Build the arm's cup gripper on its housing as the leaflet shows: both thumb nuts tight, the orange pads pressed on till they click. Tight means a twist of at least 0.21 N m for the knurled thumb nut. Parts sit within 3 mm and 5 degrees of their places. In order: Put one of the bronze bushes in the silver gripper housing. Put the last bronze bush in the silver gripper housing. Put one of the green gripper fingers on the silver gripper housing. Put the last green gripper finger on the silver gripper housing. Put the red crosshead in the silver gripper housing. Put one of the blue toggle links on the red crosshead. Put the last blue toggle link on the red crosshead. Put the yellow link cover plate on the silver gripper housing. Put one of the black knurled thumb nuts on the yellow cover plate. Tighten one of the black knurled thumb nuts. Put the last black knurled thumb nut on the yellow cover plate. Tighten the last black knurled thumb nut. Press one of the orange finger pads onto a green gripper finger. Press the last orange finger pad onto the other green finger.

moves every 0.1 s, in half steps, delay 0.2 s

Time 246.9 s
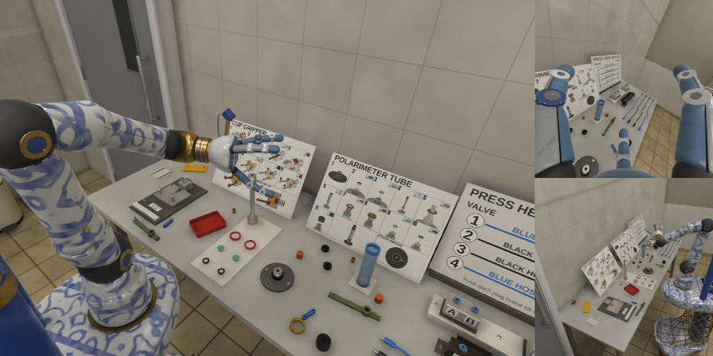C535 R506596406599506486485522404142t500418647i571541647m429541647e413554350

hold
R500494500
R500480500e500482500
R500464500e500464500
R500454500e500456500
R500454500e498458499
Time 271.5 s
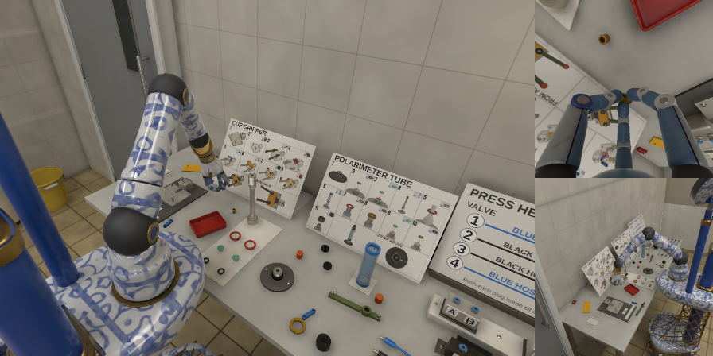C535 R457689507524596515409517537009t500489645i511506645m489506645e441571441

R500506511483428483500
R501508509484434484500
R502506507488442487500
R501504504491460490500t500503499
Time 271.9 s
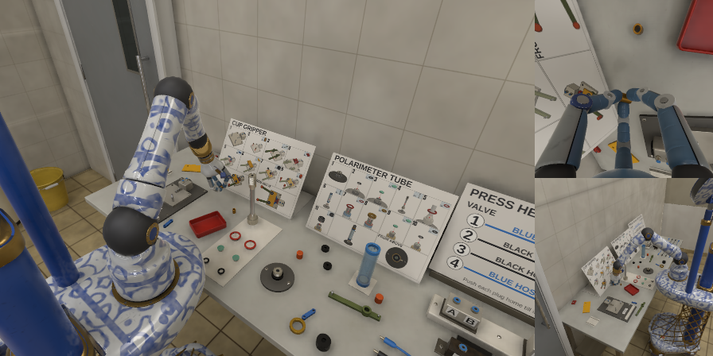C535 R457690510527595517407530481009t500489644i511506645m489506645e444574442

R501504503494476494500
R500502500497488497500
hold
hold
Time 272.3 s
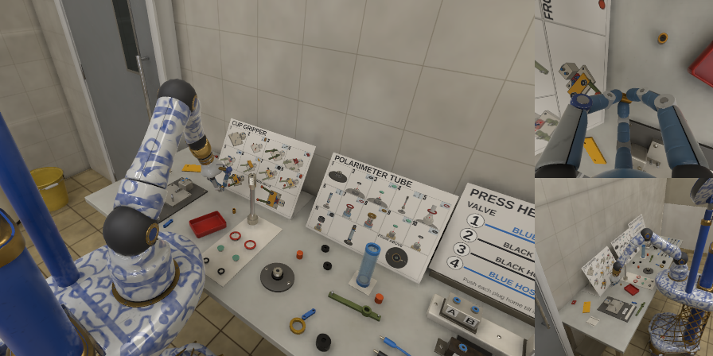C535 R458692511529594519420534451009t500489645i511506645m489506645e445575443

hold
R498502499503500497500
R498504499506500489500
R499506497511500481500
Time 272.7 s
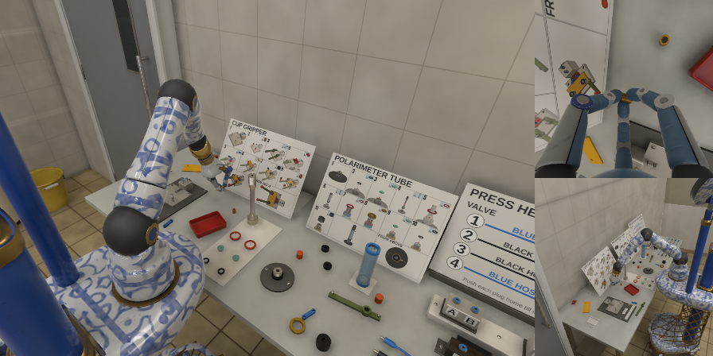C535 R458692511530593520422536449009t500489645i511506645m489506645e444575443

R499508497518500472500
R497510497523502464500e368514515
R497510497525502458500
R496510499526500456500
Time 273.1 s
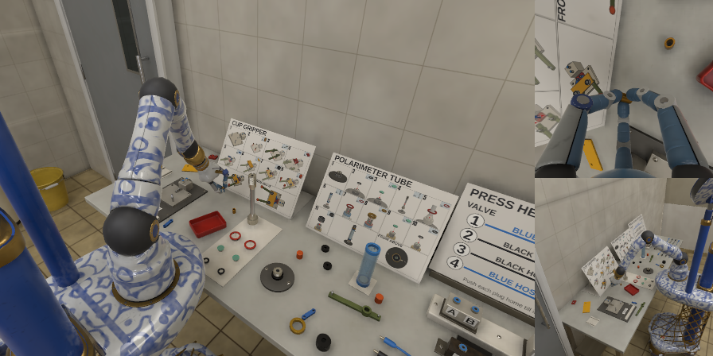C535 R458694511546583530430555455009t500489645i511506645m489506645e426575445

R496510499529500455500
R498512499528500457500
R496514501525500460500m515498493
R497518501520500469500
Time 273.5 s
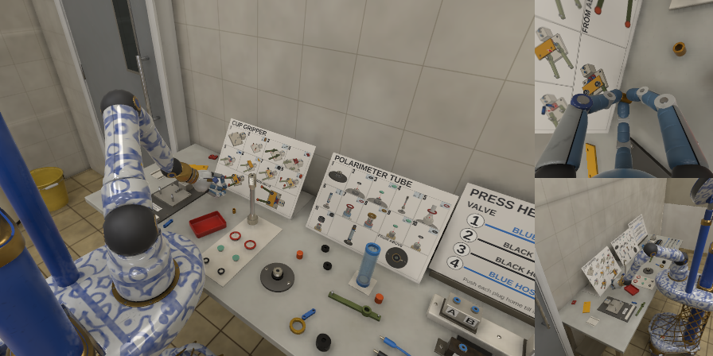C535 R458695511566562542448578466009t500489645i511506645m489506645e406584447

R498520499514498477500t500502499
R501522498509498486500
R501524498m515497492
R500524500
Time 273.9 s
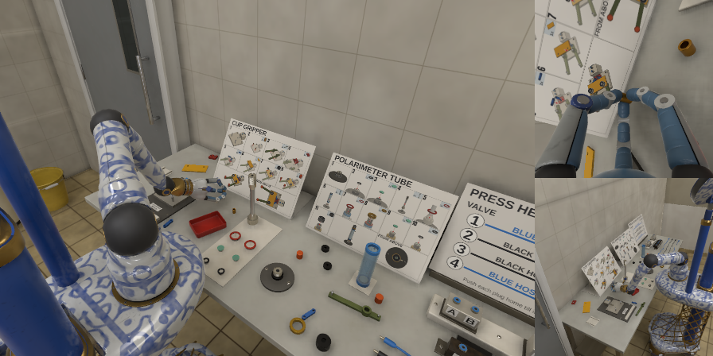C535 R458699511576542549465591477009t500489645i511506645m489506645e394598449

R500520500
R501514498
R500506500
R500502500
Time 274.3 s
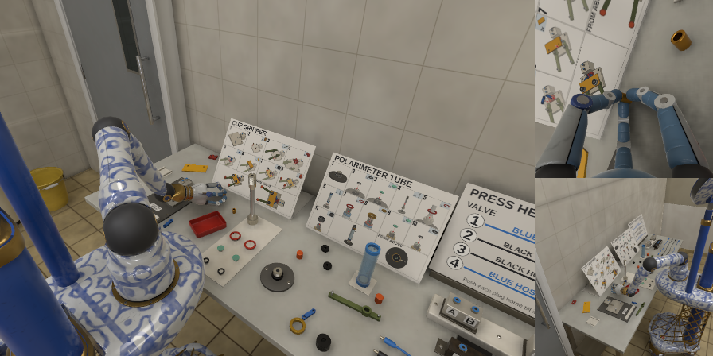C535 R458704511577540550466591478009t500489645i512506645m489506645e393604450

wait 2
R500502500
R500504500
R500504500
R501504498
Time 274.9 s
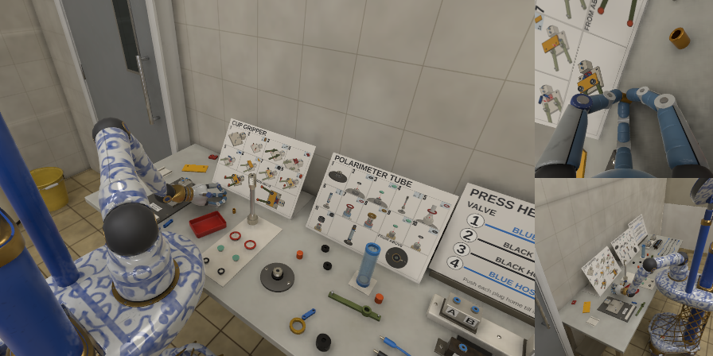C535 R458704511577541550466591478009t500489645i512506645m489506645e393605451

R501504498i484496492
R500504500
hold
Ri485497492m514498493
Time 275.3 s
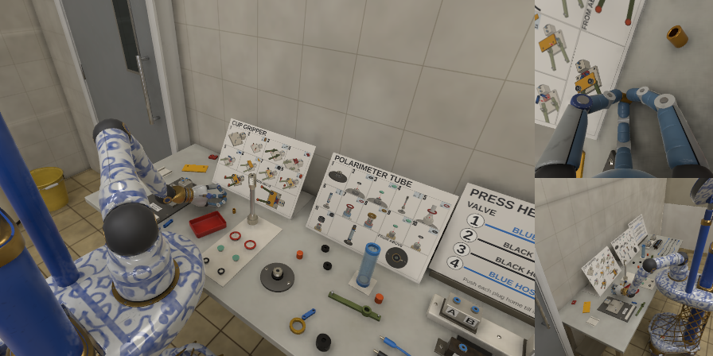C535 R458705511577541550466591478009t500489645i511506645m489506645e393606451

hold
hold
Rt500501500i492498497m507499497
Rt500501500i500500501m501500500
Rt500499500i501501500m499501500
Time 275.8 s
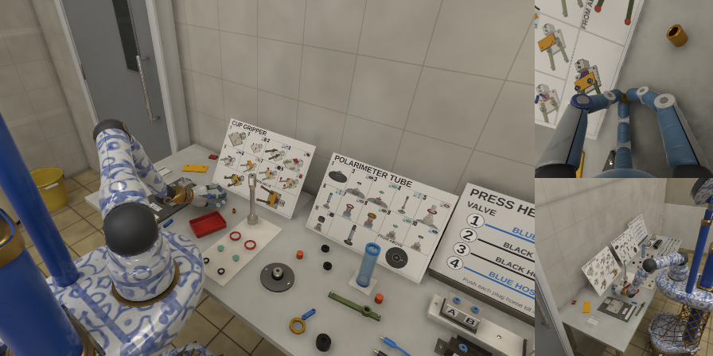C535 R458706511577541550466591478009t500488645i511506645m489506645e393606451

Rt500498500i501501500m499501500
Rt500497499i501502499m498502499
Rt500497500i502502500m498502500
Rt500491500i508506500m492507500
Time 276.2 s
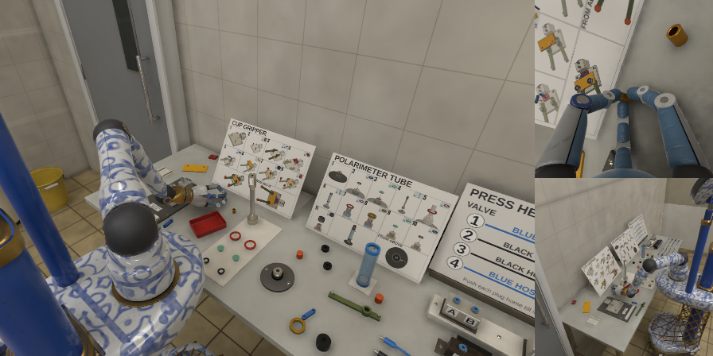C535 R458706511577541550466591478012t500487645i513506646m487506646e393606451

Rt500491501i510508501m490508501
R500500500t500492501i511509501m489509502
Ri510509501m490509502
Ri508509502m492509503
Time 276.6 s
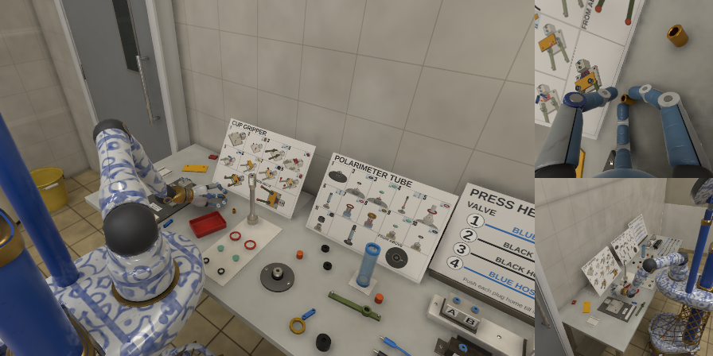C535 R458705511577540550466591478026t500478646i519508645m482508645e393606451

R501502498m493509502
Ri505508502
R500504500i504508502m496508502
Ri503507502
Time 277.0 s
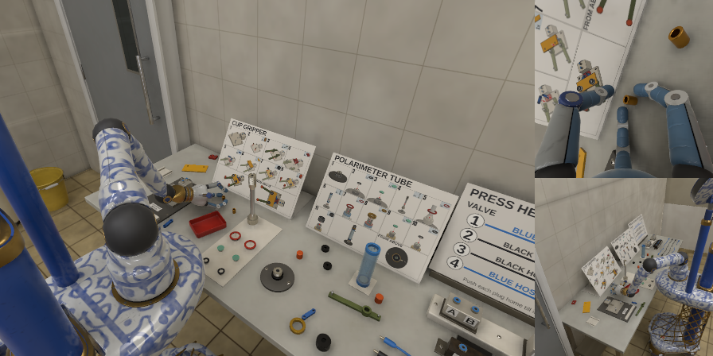C535 R458705511577541550466591478036t500476646i524512646m477511646e393605451

Ri502507502m498507502
hold
R498504499i500506501m499507501
R495502496m500507501
R488498492i499505500m501506500
R481490489i498505500
R479484486499500502500i498503500m502504500
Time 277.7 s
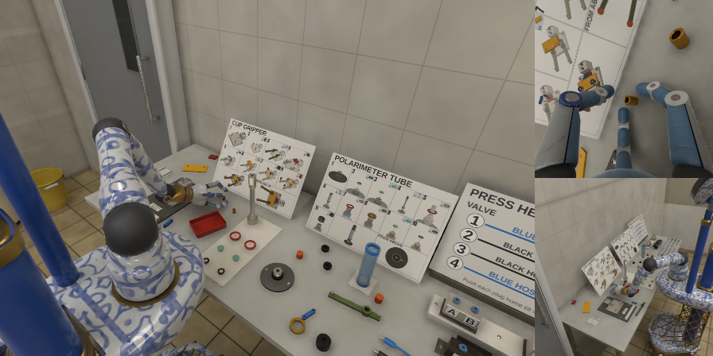C535 R457704511577541550466591478039t500476646i525515647m475514648e392604450

R479480486499500504500i498498500m502499500
R483480488496500511500i498495499m502495499
R492480493493500521500i498494499m501494499
R503484497487500529500
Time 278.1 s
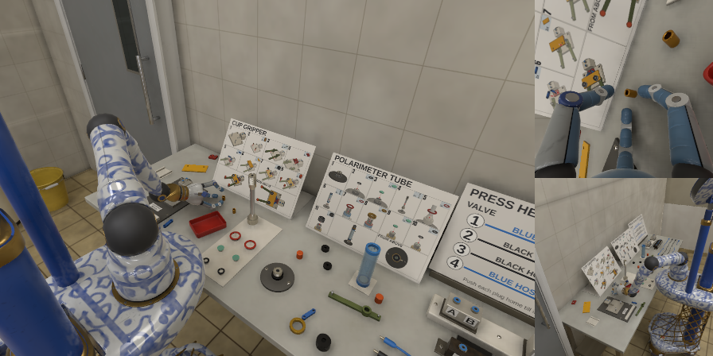C535 R453701508576542550464591477040t500476646i523518647m477519648e391600448

R508488501485500537500
R512488502483500541500
R514488503483500543500
R516488503485500543500
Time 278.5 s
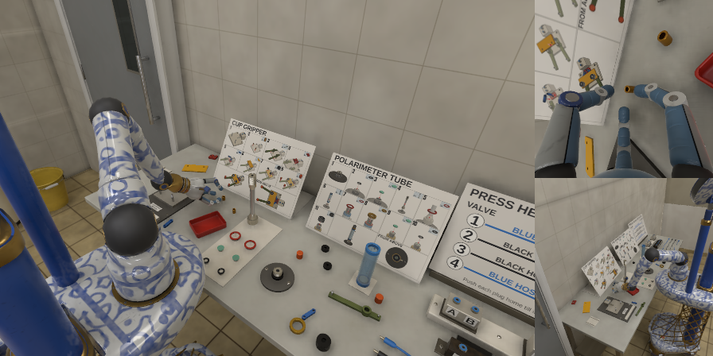C535 R453698507563563545444577469034t500475646i522513647m478513647e403584446

R516490503485500543500
R513492505485498543500
R513492505485498543500
R515490505485498541500
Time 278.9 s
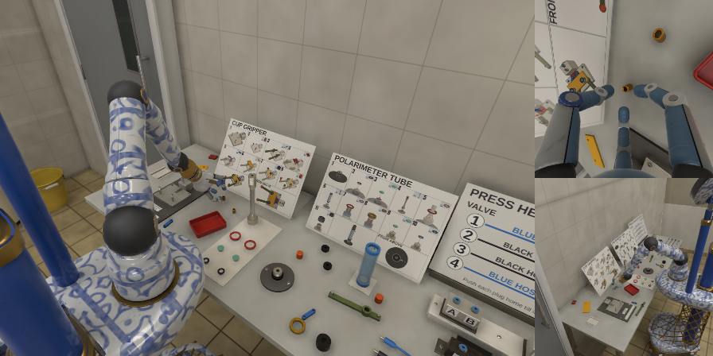C535 R455697507544582537426556462034t500475646i522512647m478513647e416576444

R513490505486498540500
R509492503489498532500
R506494502492498523500
R503498499495500513500
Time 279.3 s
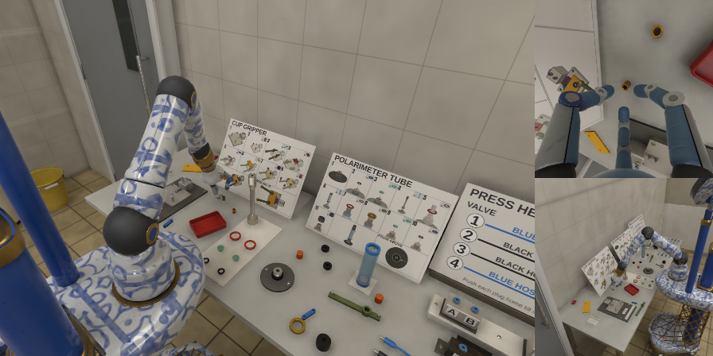C535 R457695508518594528415529457034t500475646i521512647m478513647e449573440

hold
hold
hold
hold
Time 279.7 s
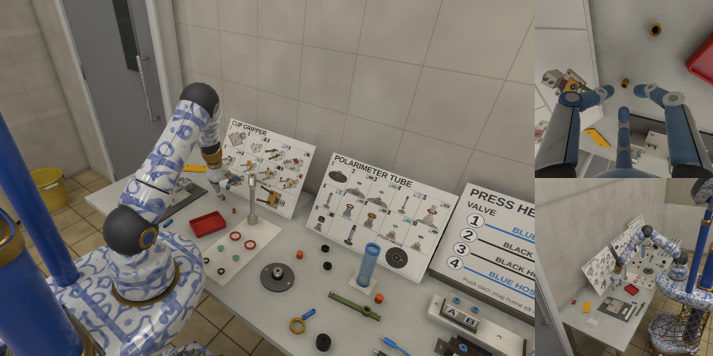C535 R458694508508597525412519456034t500475646i521512647m478513647e460575437

hold
R500504500
R499508502
R501514504
R502522505
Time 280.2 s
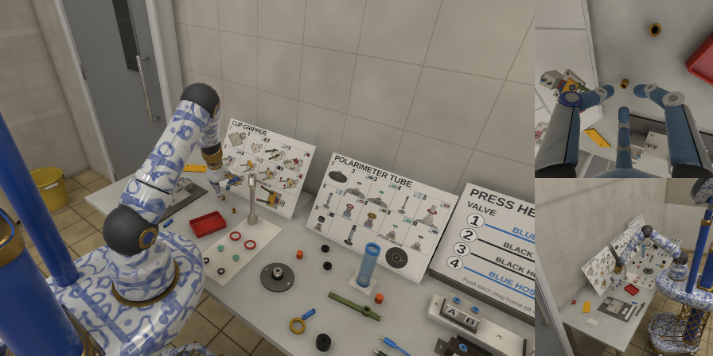C535 R458695508508597525412518456034t500475646i521512647m478513647e460575437

R502526505
R502528505
R502526505
R502522505
